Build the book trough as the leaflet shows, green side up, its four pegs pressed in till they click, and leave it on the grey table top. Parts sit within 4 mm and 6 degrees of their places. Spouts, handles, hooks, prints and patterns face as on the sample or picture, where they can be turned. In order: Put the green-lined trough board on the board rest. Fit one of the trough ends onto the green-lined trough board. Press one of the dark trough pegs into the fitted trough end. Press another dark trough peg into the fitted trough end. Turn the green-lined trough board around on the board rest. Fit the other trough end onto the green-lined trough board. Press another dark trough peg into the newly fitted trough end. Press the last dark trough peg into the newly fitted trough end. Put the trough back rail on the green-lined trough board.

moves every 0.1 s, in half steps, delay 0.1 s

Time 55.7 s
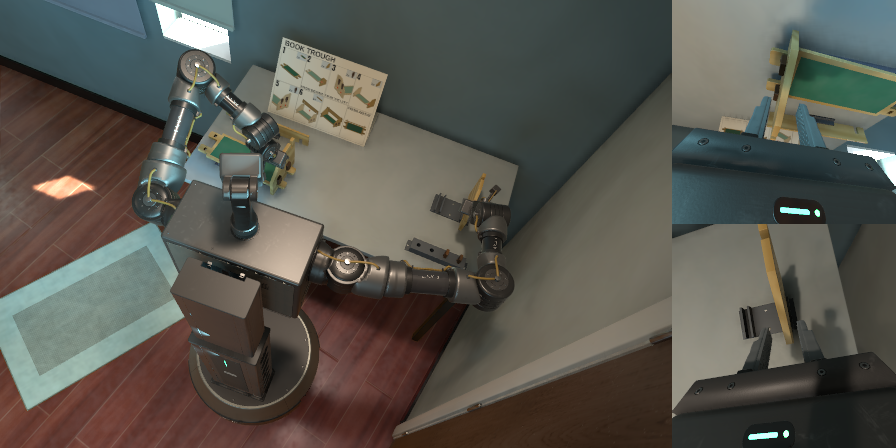C562 R650860456522581554593499463036e624793359 L480858490518592533410502544036e424764497

hold
hold
R503510506 L502510504
R506522515 L505524509
R513544532 L510548517498500500500
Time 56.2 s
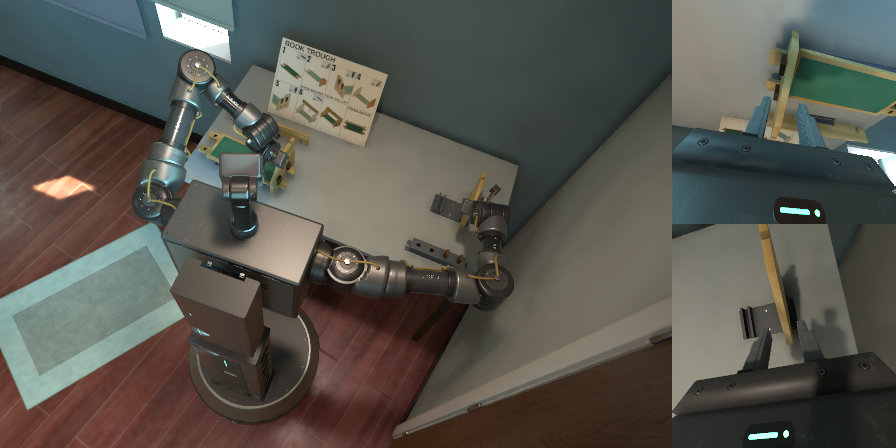C562 R651860456522581554593499463036e625794359 L480859490518593533410502543036e424765497

R515562542 L513564524
R519568546 L513570526498500500500
R517564542 L511566523498500500500
R514548534 L508550517
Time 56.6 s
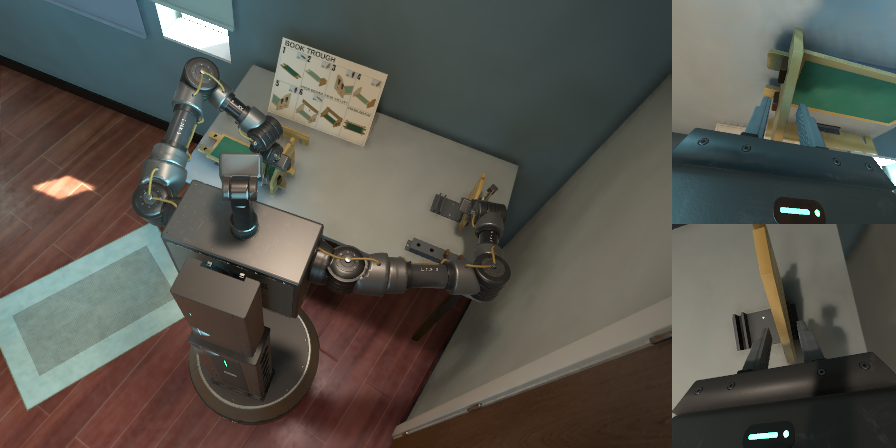C562 R654871464522581554593500463036e625797368 L482870494518593532410503543036e425775500

R509534523 L507536511
R506520515502502500500 L505522507
R503514506 L502514504
R502506504
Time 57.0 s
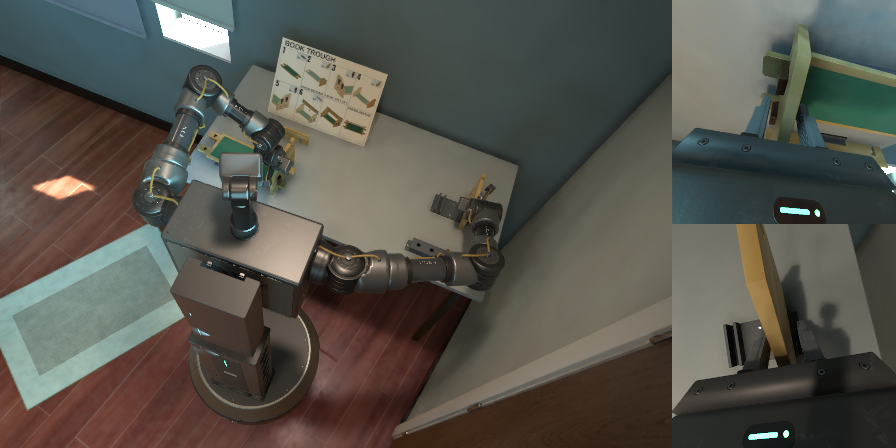C562 R656879469522581554593500462036e624800376 L484879497518593531410503543036e425783501

hold
L500500500
R498498500500500500464 L500500500500500500464
hold
hold
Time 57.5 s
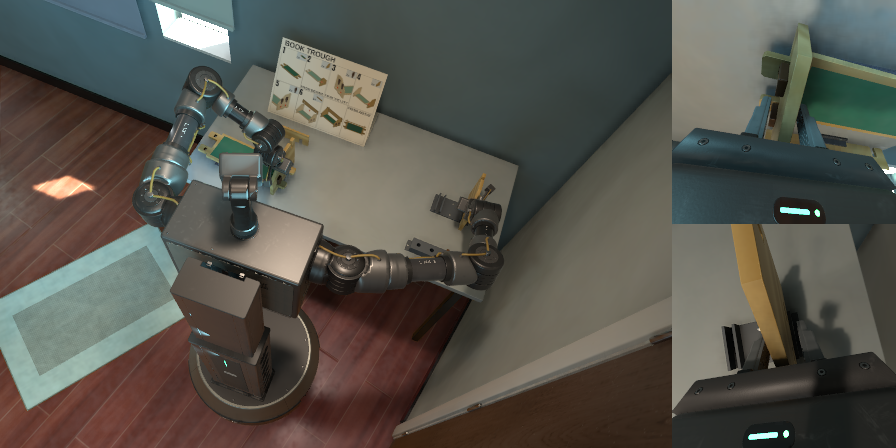C562 R656880470522581554592500462036e624801377 L484879498518593532410503543036e425784501

hold
hold
hold
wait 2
R500492500 L500494500502500504500e519488494
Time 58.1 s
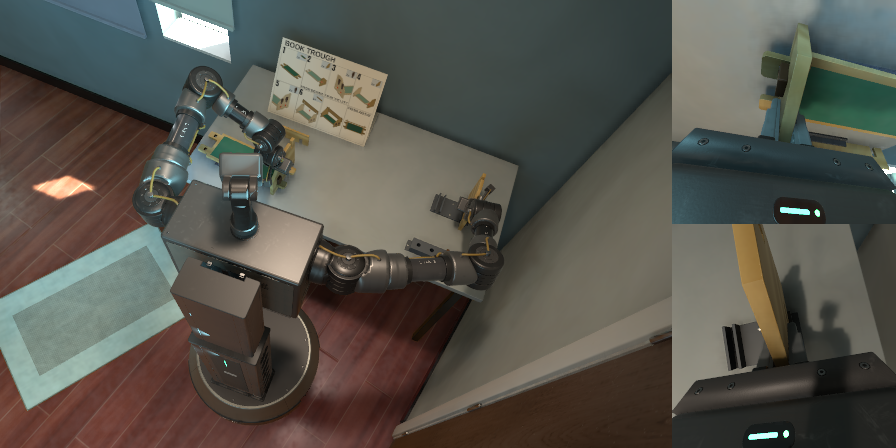C562 R656880470522581554592500462011e624801377 L484879498518593532410503543011e426784501

R498484498500498500500 L500490500505498509500e533478490
R494470497500494498500 L500484500507492513500
R487462491500488498500 L496480502508484515500
R472460485502476498500 L487484505507476513500e553468478
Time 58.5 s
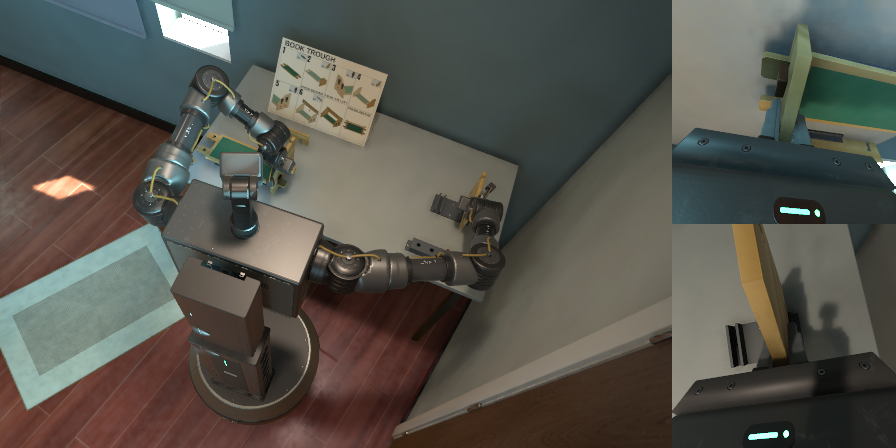C562 R656877470522581554593499464011e624800376 L484878498512593534408497540011e430781500

R454462479502466498500 L483488510505468507500e540466480
R449466472500460498500 L478490514504462502500e528474485
R447470472500458498500 L479490512502462502500
R449472472500456498500 L479494512502462504500e517490492
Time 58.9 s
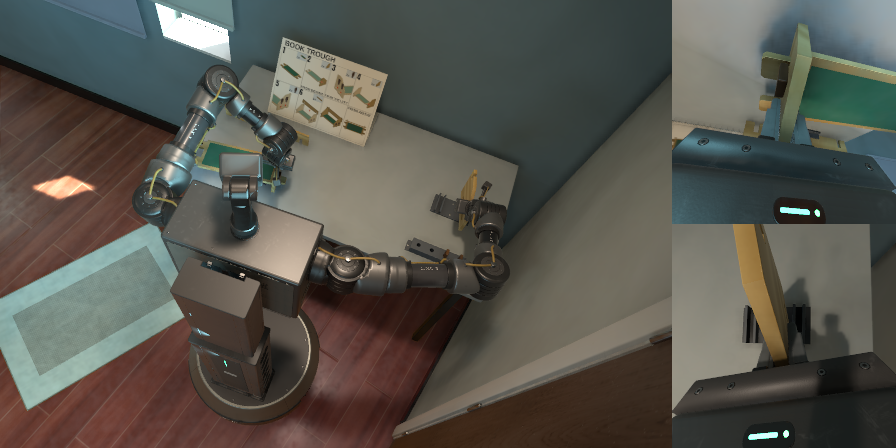C562 R647870465510581558599498486011e625797368 L481876500500593537402493517011e438776497

R449474470500458498500 L481494512502462504500e524480487
R449472470502458496500 L481494512502460504500e524480487
R449472466502458496500 L481494510502460502500e519492490
R449472468500458496500 L479496510502462504500e508500497
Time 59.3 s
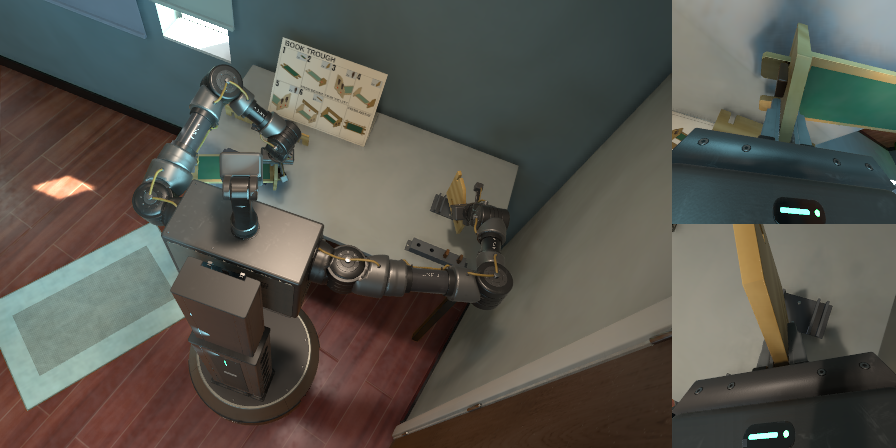C562 R637865459494580559599495516011e625795360 L477875502489593535401493489012e441773495

R447472470500456498500 L475496511499462506500e508500497
R449476472500456498500 L468496513499458510500e521490488
R451476474500458498500 L463496510501456512500e528486485
R450480476500458496500 L461496504498456514500e528496487
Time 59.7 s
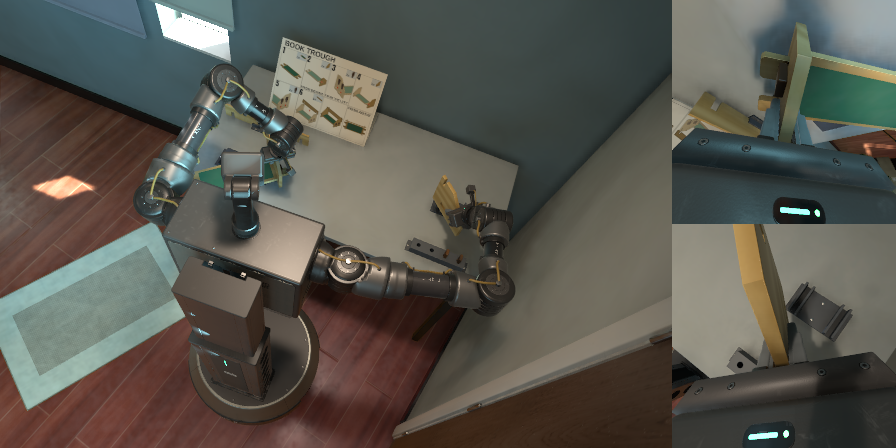C562 R628861453478580556590494544011e624794355 L477875504485594532407498464014e441772495

R452482481502458496500 L459496504498456516500e521506492
R454488483502458498500 L462498500496456516500e525506491
R457492485502458498500 L462500496494456517500e532498485
R461496488504458498500 L465500490494456517500e532498485
